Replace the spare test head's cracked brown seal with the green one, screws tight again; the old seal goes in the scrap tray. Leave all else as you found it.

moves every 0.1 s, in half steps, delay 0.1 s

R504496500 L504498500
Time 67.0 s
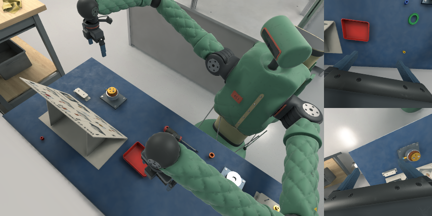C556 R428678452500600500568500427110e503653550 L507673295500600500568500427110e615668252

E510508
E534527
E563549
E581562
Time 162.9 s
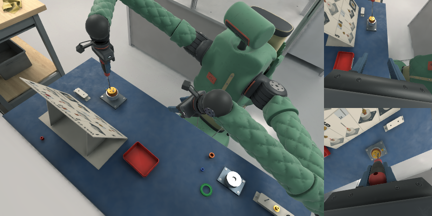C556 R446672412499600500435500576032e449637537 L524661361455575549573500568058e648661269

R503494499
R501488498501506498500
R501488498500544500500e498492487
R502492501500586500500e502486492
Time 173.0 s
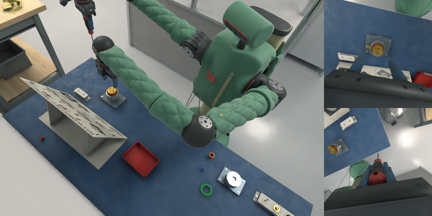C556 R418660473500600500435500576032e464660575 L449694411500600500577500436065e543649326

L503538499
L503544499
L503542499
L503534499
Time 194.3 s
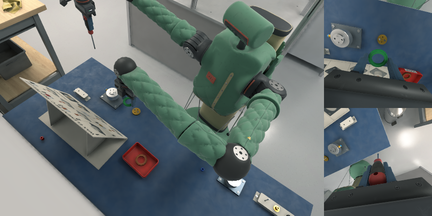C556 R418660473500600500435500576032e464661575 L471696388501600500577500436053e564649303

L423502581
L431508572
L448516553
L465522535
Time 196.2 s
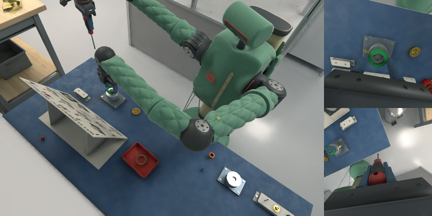C556 R418660473500600500435500576032e464660575 L448706411500600500577500436053e542654325

L503508499
L503506499
L503506499
L504508500
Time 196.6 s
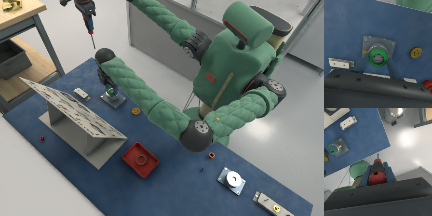C556 R418660473500600500435500576032e464660575 L448708410500600500577500436053e542655324

L504508500
L503506499
L503504499
L503504499
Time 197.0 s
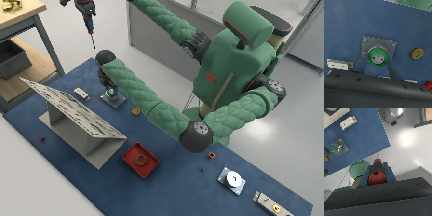C556 R418660473500600500435500576032e464660575 L448710410500600500577500436053e542656324

hold
hold
L503496499
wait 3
L503498499500500500514
L503498499500500500513
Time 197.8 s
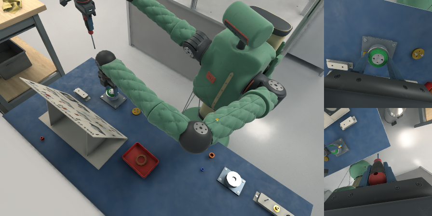C556 R418660473500600500435500576032e464660575 L448711410500600500577500436053e542656324

hold
hold
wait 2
L504494502
L504492502
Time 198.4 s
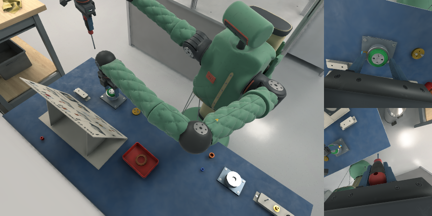C556 R418660473500600500435500576032e464660575 L448711410500600500577500436066e542656324

L504484500
L506472497
L516460493
L530456482
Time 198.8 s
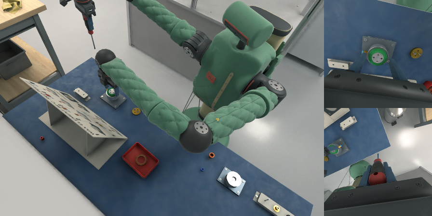C556 R418660473500600500435500576032e464660575 L449708410500600500577500436066e542655324

L549458472
L570470461
L581488453
L589508446
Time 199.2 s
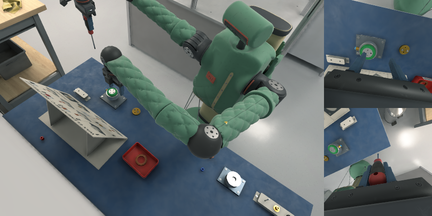C556 R418660473500600500435500576032e464660575 L458701405500600500577500436066e550651316

L586526452e553516440
L573534458
L559532468
L541524479
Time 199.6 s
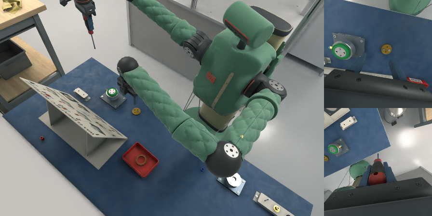C556 R418660473500600500435500576032e464660576 L475705394499600500577501436066e563653303

L526516487
L513506493
hold
hold
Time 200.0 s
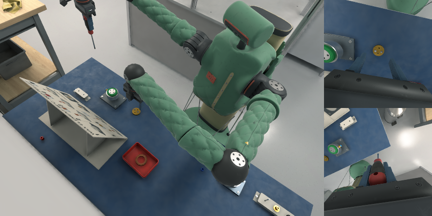C556 R418660473500600500435500576032e464661576 L481709391500600500577500436066e567655298

hold
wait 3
L503506499
L504518500
L504532500
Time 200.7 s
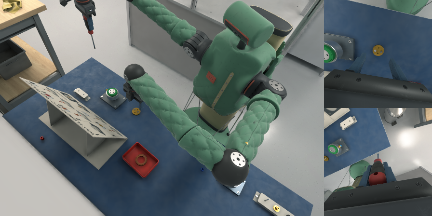C556 R418660473500600500435500576032e464661576 L481710391500600500577500436066e567656298

L504540500
L504544500
L504544502
L504536502
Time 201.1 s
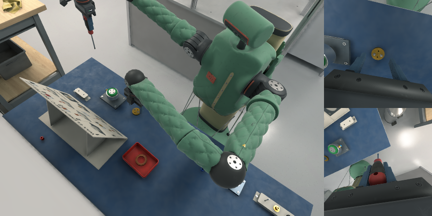C556 R418660473500600500435500576032e464661576 L481718391500600500577500436066e566660297

L503526499
L503514499
L503508499e492504507
L502502501
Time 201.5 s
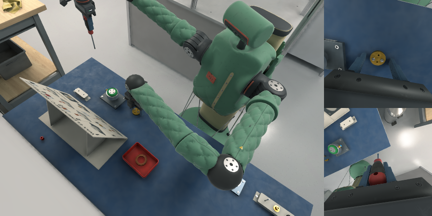C556 R418660473500600500435500576032e464661576 L481725391500600500577500436066e566664297

hold
hold
L503498499500500500460
L503498499500500500460
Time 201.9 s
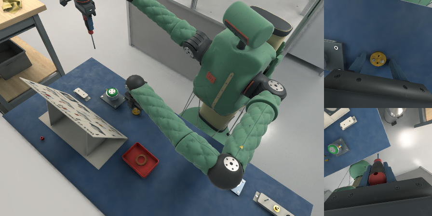C556 R418660473500600500435500576032e464661575 L481726391500600500577500436066e566663297

L503496499500500500460
L503496499500500500460
L503496499499500502490
L503496499499500502490
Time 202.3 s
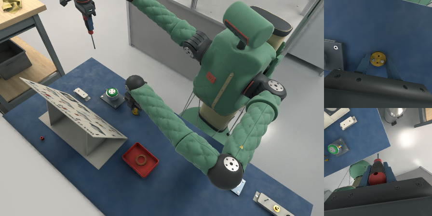C556 R418660473500600500435500576032e464661575 L481726391500600500577500436043e566663297

L504496502500500500490
hold
hold
hold
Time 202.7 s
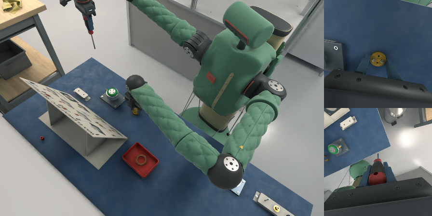C556 R418660473500600500435500576032e464661575 L481726391500600500577500436043e566663297

hold
L503496499
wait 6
L503490499
L503484499
L502470501
L502458501
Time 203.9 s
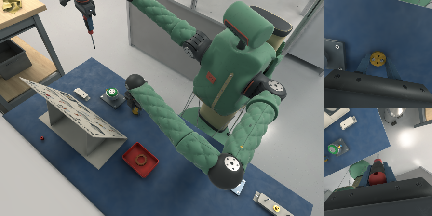C556 R418660473500600500435500576032e464661575 L481724391500600500577500436043e566663297

L497438505
L491422509
L478412515
L464412524
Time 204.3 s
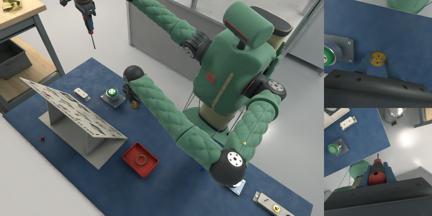C556 R418660473500600500435500576032e464661576 L479710392500600500577500436043e566657299

L448420533
L434432541e443466567
L422454546
L420476550
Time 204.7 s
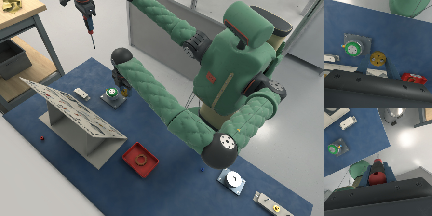C556 R418660473500600500435500576032e464661576 L467695400501600500577500436043e558648309

L427498546
L438512539
L456526526
L475534516
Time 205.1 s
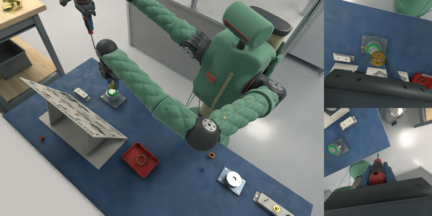C556 R418660473500600500435500576032e464660575 L451695409501600500577500436043e546648323

L490534506
L499526502
L504518502
L504510500
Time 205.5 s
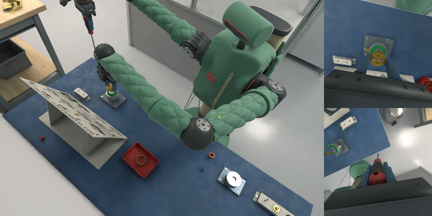C556 R418660472500600500435500576032e464660575 L449703411500600500577500436043e543652325

hold
L503498499
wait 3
L503498499
hold
L503502499
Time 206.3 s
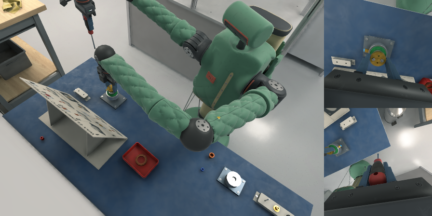C556 R418660473500600500435500576032e464660575 L449704411500600500577500436043e542653325

L503504499
L503506499
L503506499
L502506501
